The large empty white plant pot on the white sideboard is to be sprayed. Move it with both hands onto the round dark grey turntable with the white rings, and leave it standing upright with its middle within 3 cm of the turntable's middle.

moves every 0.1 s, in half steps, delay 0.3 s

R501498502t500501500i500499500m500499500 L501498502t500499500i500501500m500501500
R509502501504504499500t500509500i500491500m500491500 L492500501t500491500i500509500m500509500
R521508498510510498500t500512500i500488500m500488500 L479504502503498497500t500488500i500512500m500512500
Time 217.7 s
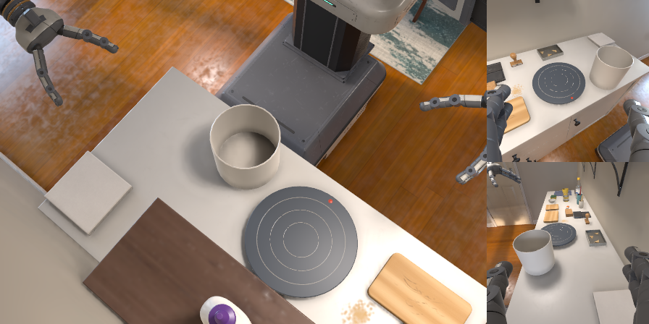C569 R418710377569539439434499425126t500425646i512574647m488574647e394689430 L587713338421556474468498595126t500575645i512426647m488426647e621684374

R535514497516516498500t500511499i500489499m500489499 L461510500506498493500t500489500i500511500m500511500
R548520496520522496500t500508499i500490499m500490499 L447514501507496491500t500492500i500511500m500511500
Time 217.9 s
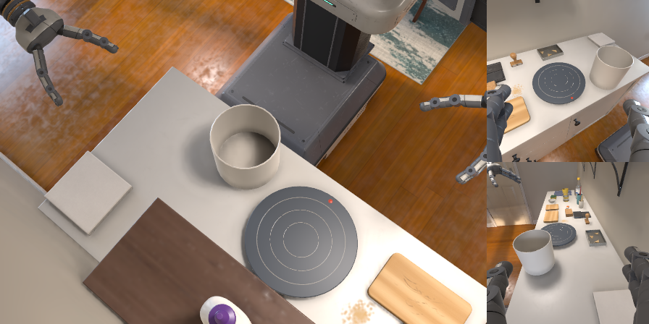C569 R418711377568539439433500425125t500428646i512570647m488570647e395689430 L587713338421556474468498595126t500572646i512429647m488429647e621684374

R555522498524528495500t500506500i500489500m500489500 L438516501506496489500t500494500i500511500m500511500
R555522498525530497500t500506500i500488500m500488500 L436514501506496489500t500494500i500511500m500511500
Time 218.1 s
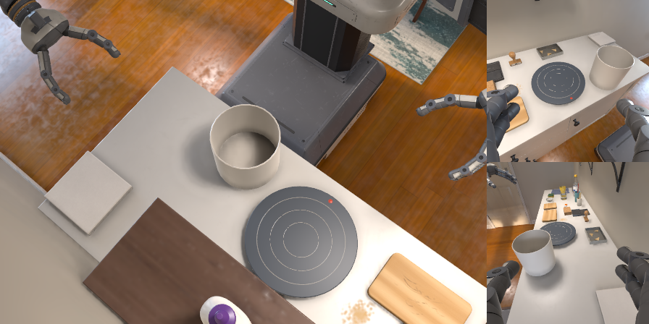C569 R421712376565542437429505429108t500437646i512562647m488562647e400689430 L583715338423558475467497594109t500563646i512438647m488438647e617684374

R553520499525530497500t500506500i500488500m500488500 L439512502506496489500t500494500i500511500m500511500
R555520498525528497500t500507500i500488500m500488500 L439514502506496489500t500493500i500511500m500511500
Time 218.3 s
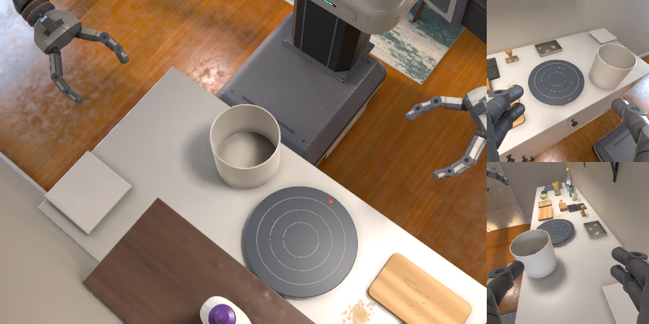C569 R427715376560547435423512437098t500441645i512555646m488555646e408689432 L577717338426562475465496594098t500559646i512445647m488445647e610684374

R554518500523530498500t500508500i500488500m500488500 L437514503505494490500t500492500i500511500m500511500
R552516501523532498500t500509500i500488500m500488500 L437512503505494490500t500492500i500511500m500511500
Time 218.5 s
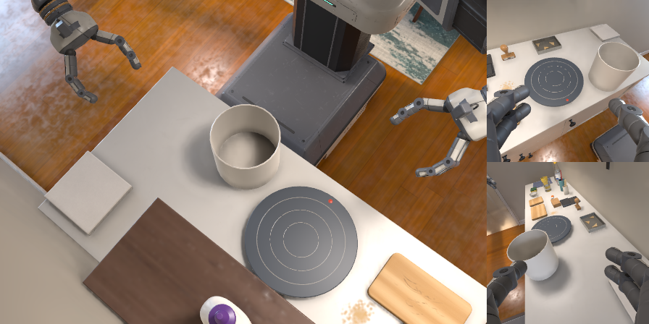C569 R432718375553552433417518447086t500445646i512548647m488548647e417689433 L570718338428566476464495593088t500556646i512451647m488451647e604684374

R550516502521532498500t500509500i500489500m500489500 L436510506506496489500t500491500i500512500m500512500
R550516502522530500500t500509500i500495500m500495500 L436512506506496489500t500491500i500505500m500505500
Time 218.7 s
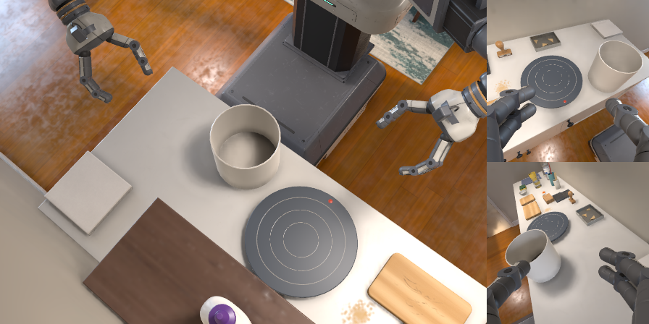C569 R438720375547557433412523458075t500449646i512541647m488541647e426688434 L564720338432569476462494592076t500551646i512458647m488458647e597684375

R550516502522532500500t500509500i500496500m500496500 L436512506504496488500t500491500i500505500m500505500
R550514502520532501500t500511500 L438512507504496488500t500489500i500503500m500503500
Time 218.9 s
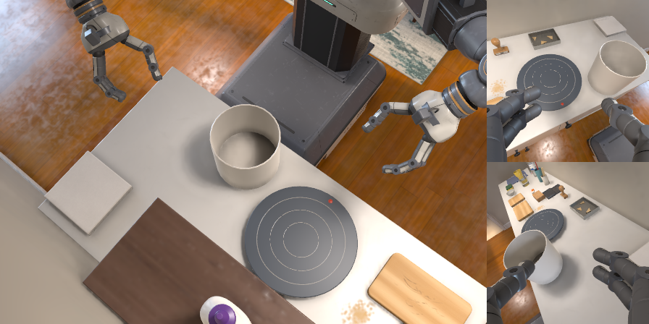C569 R443722375539562432408526471062t500455646i512534647m488534647e434688435 L557722338435572476460494591064t500546646i512464647m488464647e590683376

R548514503517534500500t500507499i500493499m500493499 L438512507504494488500t500497499i500504499m500504499
R549514505517534500500t500503500i500499500m500499500 L436512508505494490500t500487497i500512497m500512497
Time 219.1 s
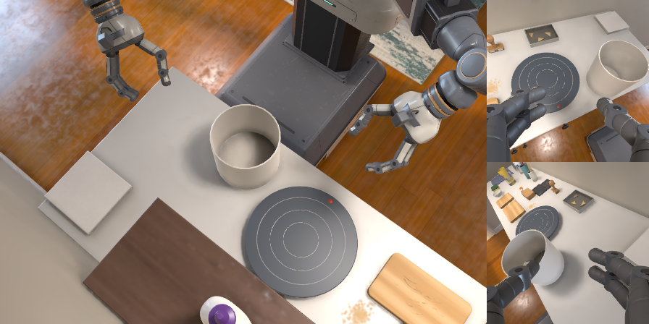C569 R448724375532568433405528483054t500460646i512532647m488532647e443687436 L551723338439575477458494591056t500540646i512467647m488467647e583683376

R549514505517534500500t500506499i500496499m500496499 L437512509503496490500t500496499i500503499m500503499
R548514503516534502500t500502500i500502500m500502500 L437514509502496489500t500487498i500507499m500507499
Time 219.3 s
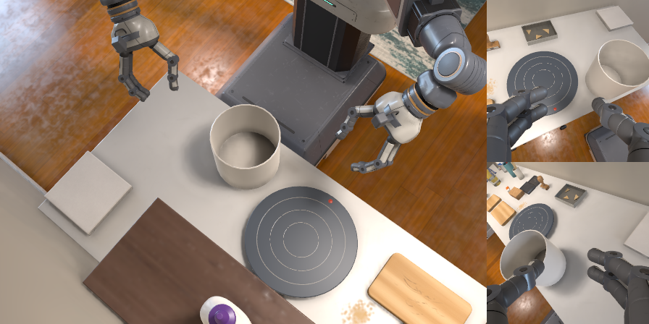C569 R453726375524572435404529497046t500466645i512529646m488529646e451687436 L544725339443579477456495590049t500535646i512469647m488469647e576683377

R546514503515536501500 L437516509502496489500t500502501i500495501m500495501
R546514503513536501500 L437516509503496490500
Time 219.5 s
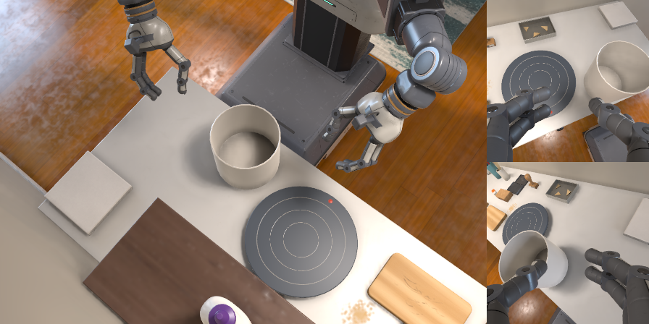C569 R458728376516576437405528510043t500468645i512528646m488528646e459686436 L538727340446581477455495589037t500529644i512475645m488475645e569683378

R549516505513536501500 L439518509503494490500
R549516505513536501500 L440518511502494489500
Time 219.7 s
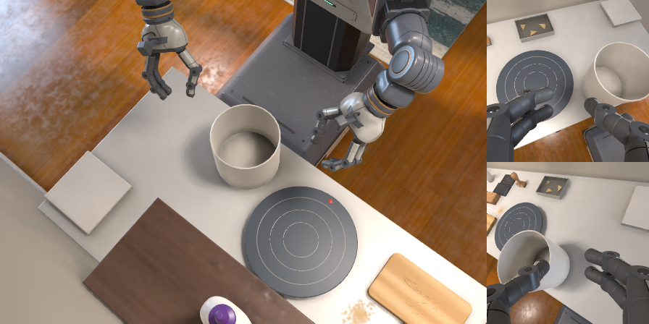C569 R463730376507579439407527524042t500470645i512528646m488528646e467686435 L531729340450583477453497588033t500526644i512476645m488476645e562684379

R548518503511536500500 L440520511500496489500
R548520503509538501500 L440520511501496491500
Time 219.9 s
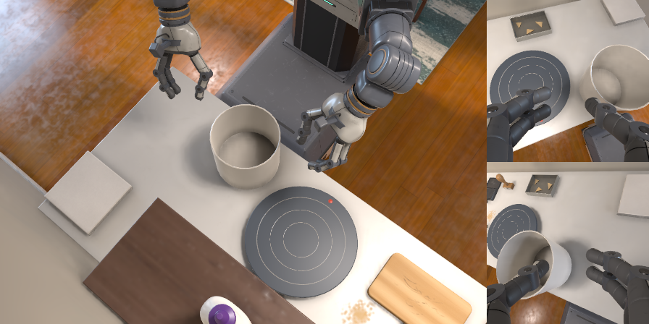C569 R467731376499582443410525537043t500469645i512529646m488529646e475686434 L525731341454585477451497587042t500530645i512471646m488471646e556684379

R546520503509536501500 L444522511501496491500
R542516503507532502500 L450520509501496491500
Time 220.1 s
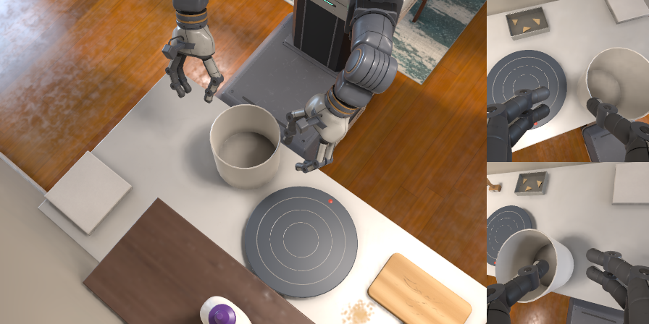C569 R472733377492584447416523549043t500469645i512529646m488529646e482687433 L519733342458587476450499586043t500531645i512471646m488471646e549685380

R536516503504528500500 L458518508500498494500
R531514503504524499500 L466514507500498496500
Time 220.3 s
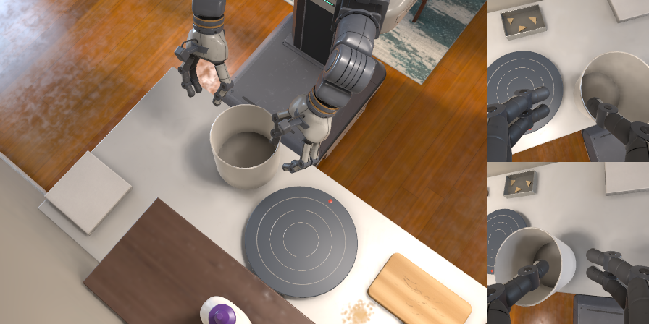C569 R477736377485586451423521561043t500469645i512529646m488529646e489688431 L513736343461589476448501586043t500531645i512471646m488471646e543686381

R524512501504518499500 L475512508
R516508502502512499500 L483508507501498497500
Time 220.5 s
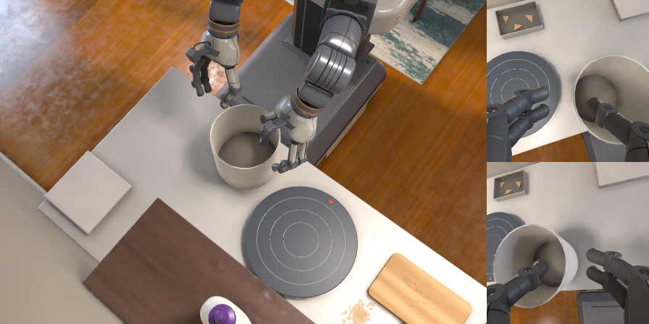C569 R481738377479587455430519569043t500469645i512529646m488529646e495689429 L508738343464590476447502585043t500531645i512471646m488471646e538688381

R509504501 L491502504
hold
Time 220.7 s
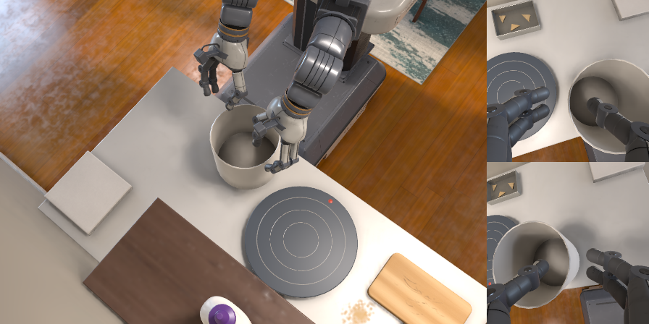C569 R483739377477587457435519574043t500469645i512529646m488529646e498690428 L505739344465590476447502585043t500531645i512471646m488471646e535689382

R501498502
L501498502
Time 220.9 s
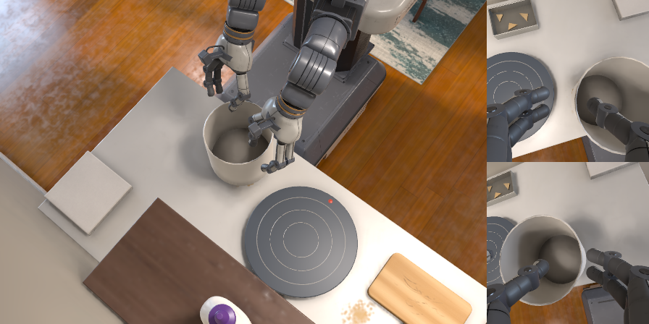C569 R484740377476587458437519575043t500469645i512529646m488529646e499691427 L504740344466591476446502584043t500531645i512471646m488471646e534689382

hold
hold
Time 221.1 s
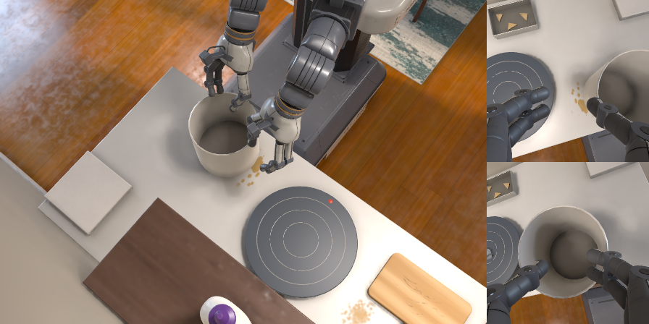C569 R484740377476587458437519575043t500469645i512529646m488529646e499691427 L504740344466591476446502584043t500531645i512471646m488471646e534689382

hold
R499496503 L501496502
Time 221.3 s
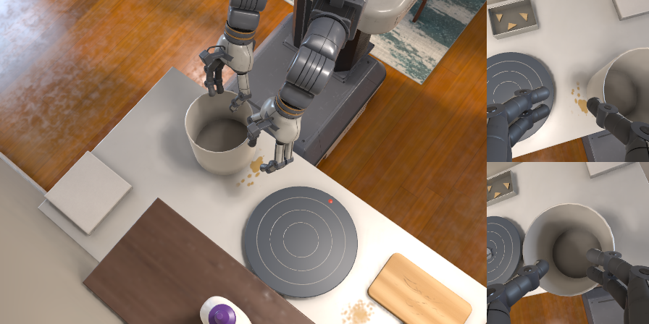C569 R484740377476587458437519575043t500469645i512529646m488529646e499691427 L504740344466591476446502584043t500531645i512471646m488471646e534689382

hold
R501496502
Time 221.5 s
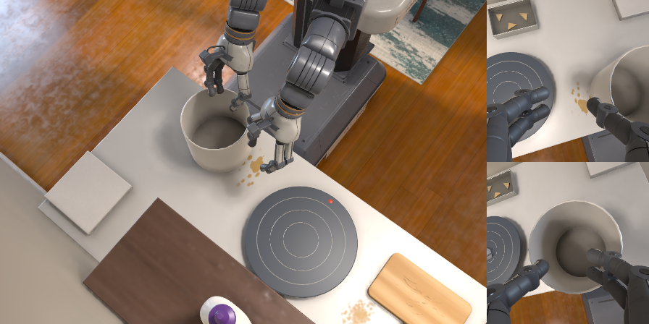C569 R484740377476587458437519575043t500469645i512529646m488529646e499691427 L504740344466591476446502584043t500531645i512471646m488471646e534689382

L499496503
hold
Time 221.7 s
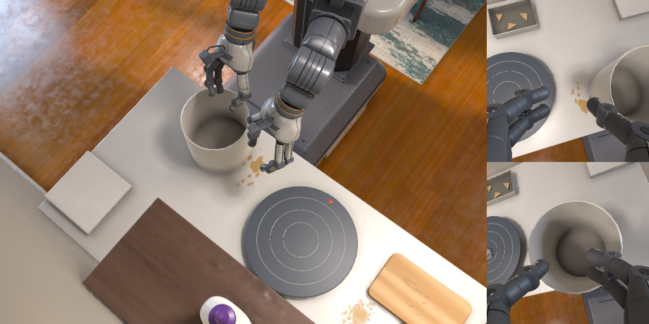C569 R484740377476587458437519575043t500469645i512529646m488529646e499690428 L504740344466591476446502584043t500531645i512471646m488471646e534689382

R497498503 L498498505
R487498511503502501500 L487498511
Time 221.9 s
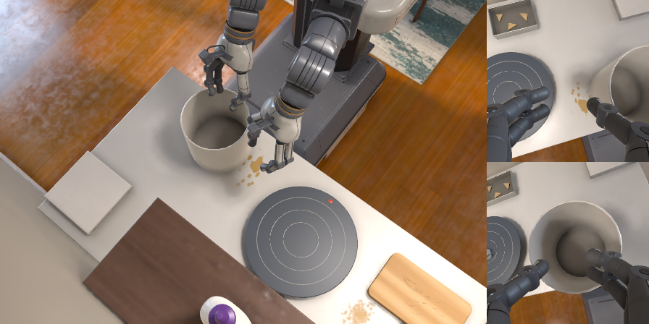C569 R484740377476587458437519575043t500469645i512529646m488529646e499690428 L504740344466591476446502584043t500531645i512471646m488471646e534689382

R474498521504506500500 L473498519500502500500
R460498529505508502500 L458498529
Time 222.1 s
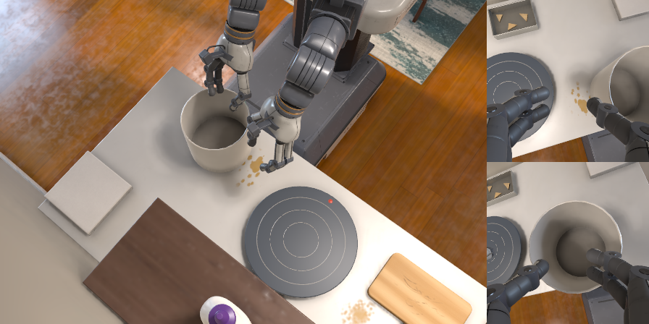C569 R484740377476587458437519575043t500469645i512529646m488529646e499690428 L504740344466591476446502584043t500531645i512471646m488471646e534689382

R453500533508510503500t500504500i500496500m500496500 L449502535502504499500t500495500i500504500m500504500
R453508533510514505500 L450510537504504499500
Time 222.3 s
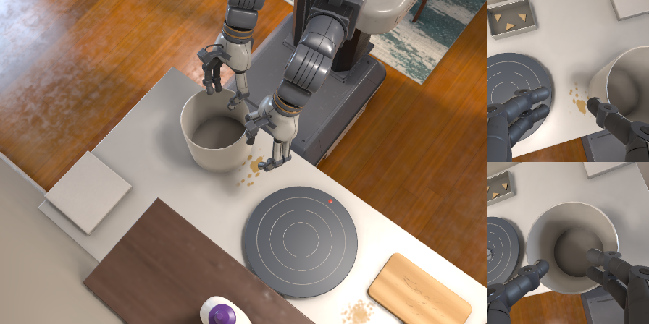C569 R482740379475588460438517577043t500469645i512529646m488529646e497690428 L501740346466591476447502585043t500531645i512471646m488471646e532689383

R458520531512516504500t500504500i500496500m500496500 L457520532504504499500t500495500i500504500m500504500
R470538522510512503500t500504500i500496500m500496500 L468536523t500495500i500504500m500504500
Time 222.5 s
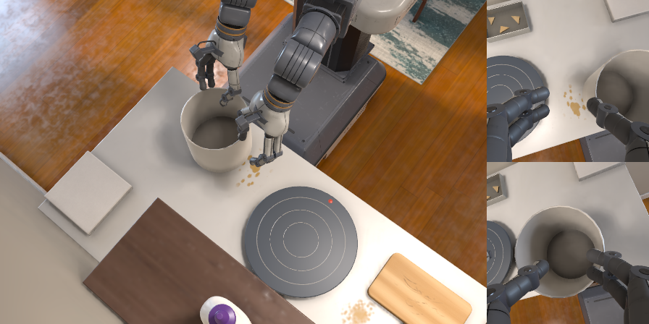C569 R477740383473589463441515579042t500470645i512529646m488529646e495690430 L496740350466591477448502585042t500530645i512471646m488471646e528689386

R482550514505508502500t500504500i500496500m500496500 L480550514t500496500i500504500m500504500
R492552507t500504500i500496500m500496500 L492552507t500496500i500504500m500504500
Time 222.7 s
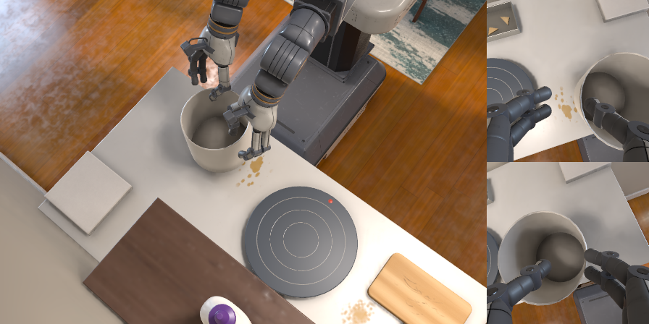C569 R472742386469590468445511583036t500473645i512526646m488526646e493691430 L491742353466592478449502586035t500526645i512474646m488474646e524690388

R499544503t500504500i500496500m500496500 L500544504t500496500i500504500m500504500
R501536502t500504500i500496500m500496500 L501534502t500496500i500504500m500504500
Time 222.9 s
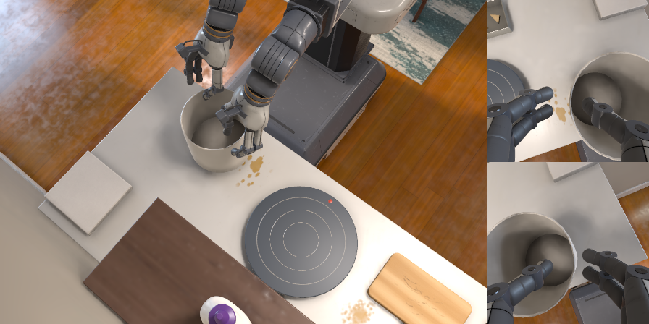C569 R470748387468590471448508585031t500475645i512523646m488523646e492695430 L489748354466592479449501586030t500523645i512477646m488477646e522694389

R501528502t500504500i500496500m500496500 L501526502t500496500i500504500m500504500
R501520502t500504500i500496500m500496500 L501520502t500496500i500504500m500504500
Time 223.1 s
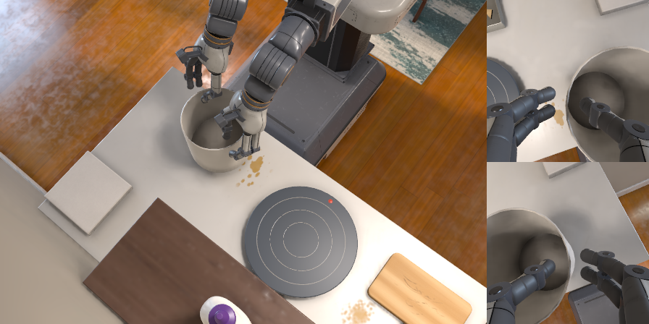C569 R470753388467590472448508585027t500478645i512521646m488521646e492699430 L489753355466592479449501586025t500521645i512479646m488479646e522698389

R501512502t500504500i500496500m500496500 L501512502t500496500i500504500m500504500
Rt500504500i500496500m500496500 Lt500496500i500504500m500504500
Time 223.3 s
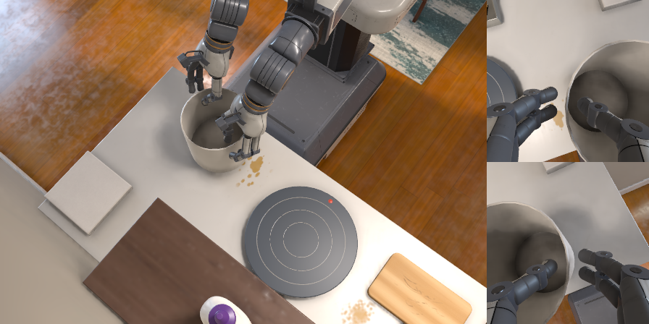C569 R470756388467590472448508585022t500480645i512519646m488519646e492702430 L489756355466592479449501586020t500519645i512481646m488481646e522701389

Rt500504500i500496500m500496500 Lt500496500i500504500m500504500
Rt500504500i500496500m500496500 L501498502t500496500i500504500m500504500
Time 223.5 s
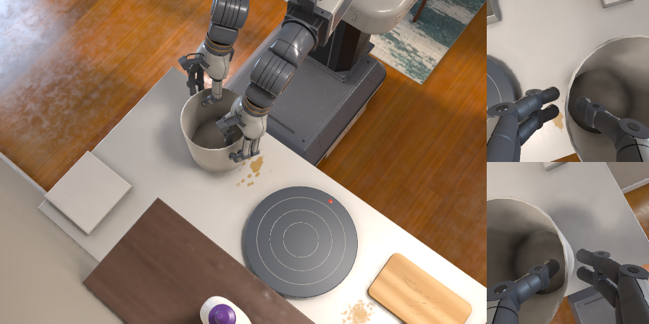C569 R470758388467590472448508585017t500483645i512517646m488517646e492703430 L489758355466592479449501586016t500516645i512484646m488484646e522702389

Rt500504500i500496500m500496500 Lt500496500i500504500m500504500
Rt500504500i500496500m500496500 Lt500496500i500504500m500504500
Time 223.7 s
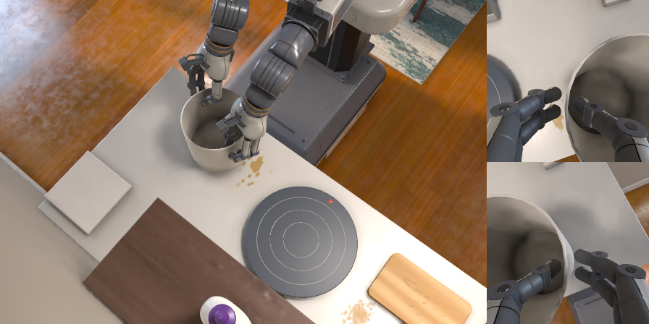C569 R470758388467590472448508585012t500485645i512514646m488514646e492703430 L489758355466592479449501586011t500514645i512486646m488486646e522702389

Rt500504500i500496500m500496500 Lt500496500i500504500m500504500
Rt500504500i500496500m500496500 Lt500496500i500504500m500504500
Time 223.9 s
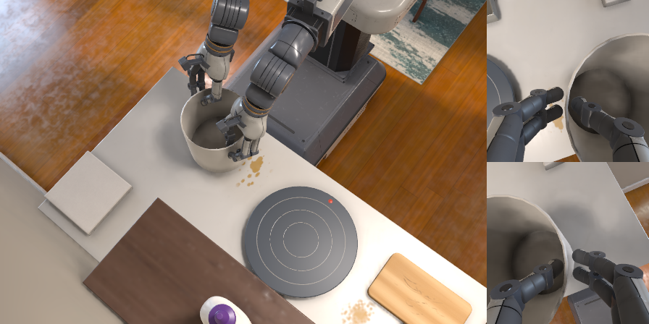C569 R470758388467590472448508585007t500488645i512512646m488512646e492703430 L489758355466592479449501586006t500511645i512488646m488488646e522702389

Rt500504500i500496500m500496500 Lt500496500i500504500m500504500
Rt500499500i500501500m500496500 Lt500501500i500504500m500499500
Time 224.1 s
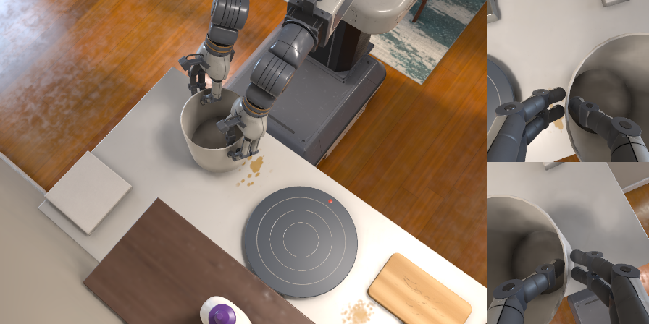C569 R470758388467590472448508585003t500490645i512510646m488510646e492703430 L489758355466592479449501586001t500509645i512490646m488490646e522702389

Rt500505497i500496498m500497498 Lt500494497i500504498m500504498
Rt500515492i500488495m500490495 Lt500484491i500511494m500512494
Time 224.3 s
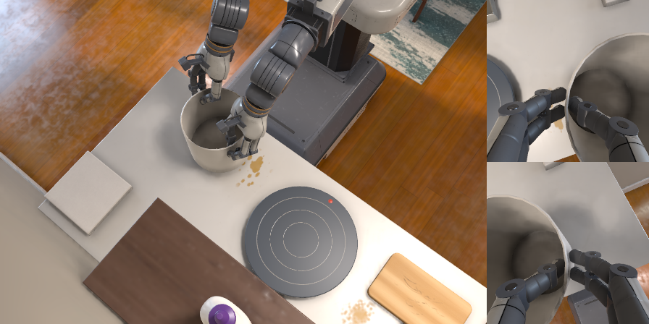C569 R470758388467590472448508585000t500491645i512509647m488508646e492703430 L489758355466592479449501586000t500508646i512492647m488492647e522702389

Rt500524486i500481491m500483491 Lt500476485i500518490m500519490
Rt500524485i500481490m500482490 Lt500476485i500519490m500519490
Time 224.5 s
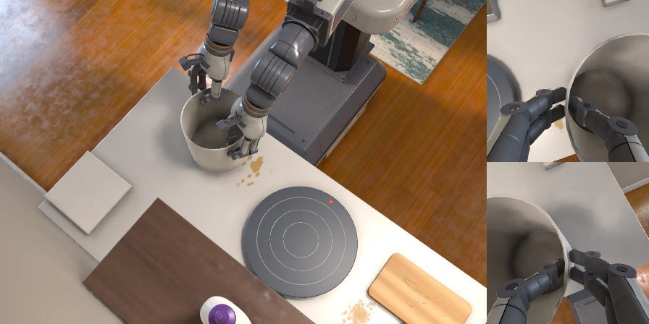C569 R470758388467590472448508585000t500491645i512509646m488507647e492703430 L489758355466592479449501586000t500508645i512493647m488492646e522702389

Ri500481490
Lm500518491
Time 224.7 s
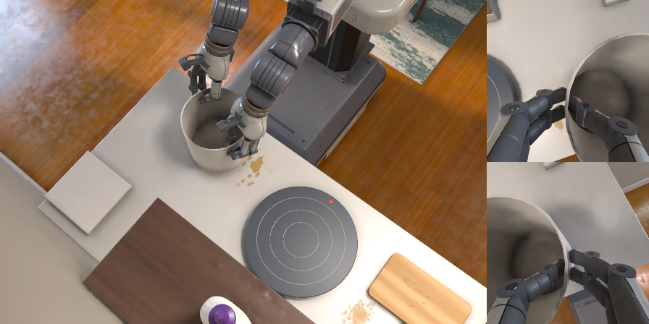C569 R470758388467590472448508585000t500493644i512507646m488506646e492703430 L489758355466592479449501586000t500506644i512493646m488493645e522703389

Rt500523486
hold
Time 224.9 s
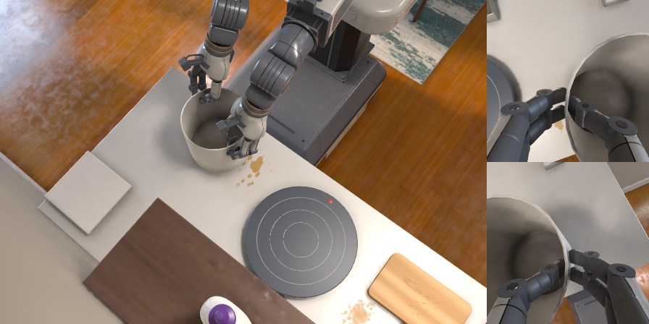C569 R469758388467590472448508585000t500493644i512507646m488506645e492703430 L489758355466592479449501586000t500506644i512494646m488493645e522703389

L501494502
R503496503
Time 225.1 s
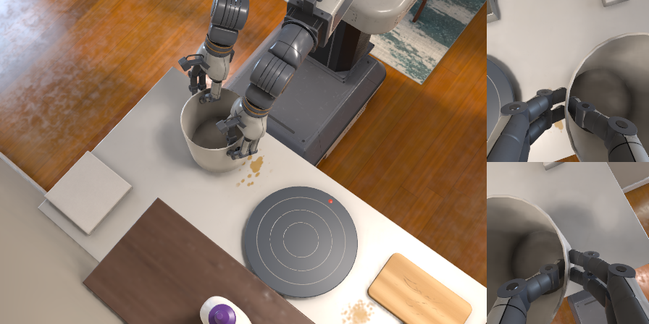C569 R469758388467590472448508585000t500493644i512507646m488506645e492703430 L489758355466592479449501586000t500506644i512494646m488493645e522703389

hold
hold
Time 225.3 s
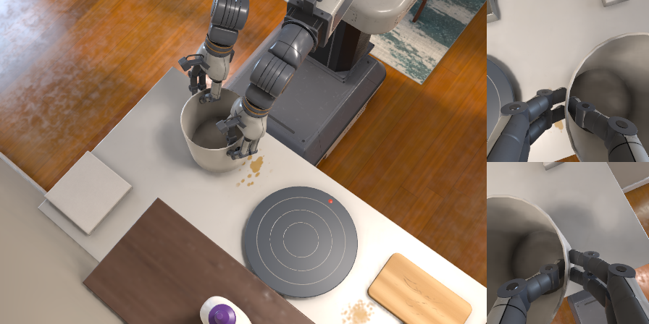C569 R469758388467590472448508585000t500493644i512507646m488506645e492703430 L489758355466592479449501586000t500506644i512494646m488493645e522702389

R501494502 L501494502
R501486502 L501486502
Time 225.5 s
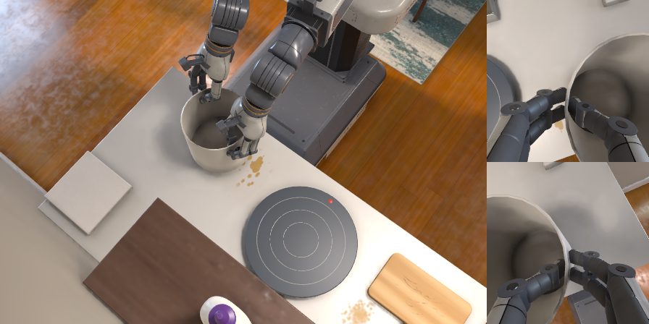C569 R470758388467590472448508585000t500493644i512507646m488506645e492703430 L489758355466592479449501586000t500506644i512494646m488493645e522702389

R501476502 L501476502
R504462499 L504462499
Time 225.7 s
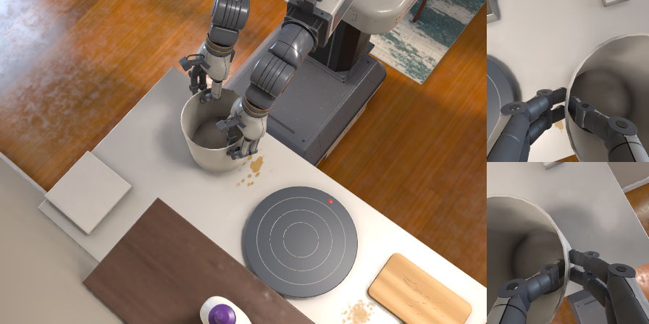C569 R470758388467590472448508585000t500493644i512507646m488506645e492703430 L489758355466592479449501586000t500506644i512494646m488493645e522702389

R508450493 L508452493
R515446483 L515446483
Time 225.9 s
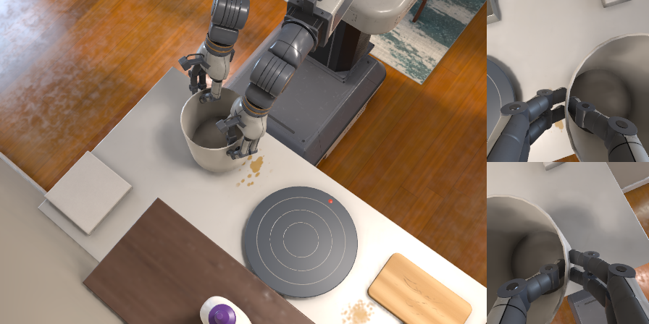C569 R470756388467590472448508585000t500493644i512507646m488506645e492702430 L489756355466592479449501586000t500506644i512494646m488493645e522701389

R521452477 L521450477
R515470483 L515468483
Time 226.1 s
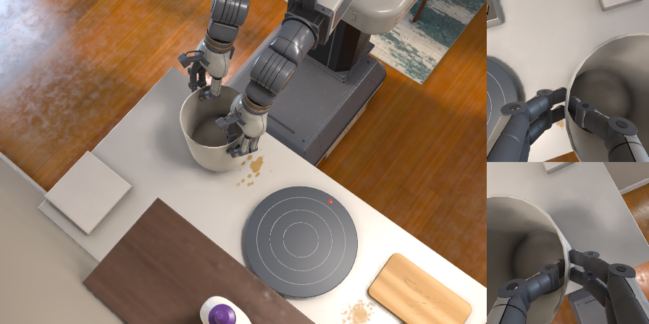C569 R470752387467590472448508585000t500493644i512507646m488506645e492698429 L489752354466592479449501586000t500506644i512494646m488493645e523698388

R507486495 L506486493
hold
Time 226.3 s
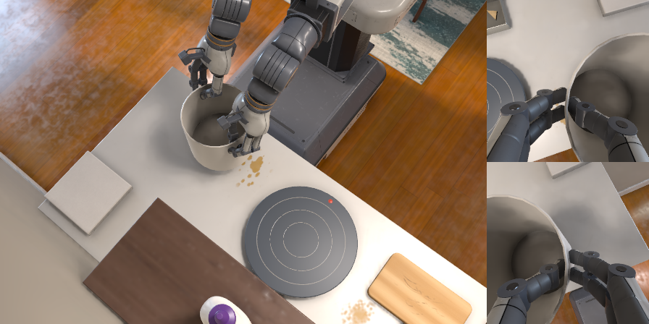C569 R472747384467590472448508585000t500493644i512507646m488506645e494694426 L491747351466592479449501586000t500506644i512494646m488493645e524694386

hold
hold
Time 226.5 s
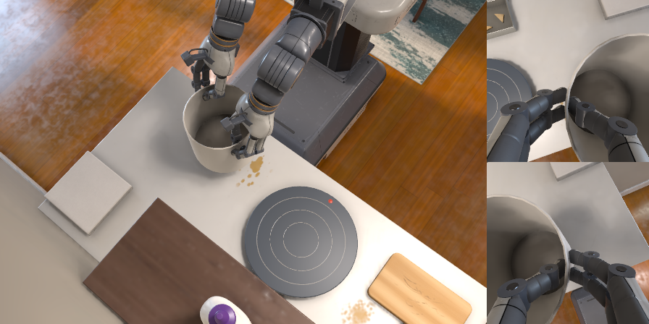C569 R473746383467590472448508585000t500493644i512507646m488506645e494693425 L492746350466592479449501586000t500506644i512494646m488493645e524693385

hold
hold
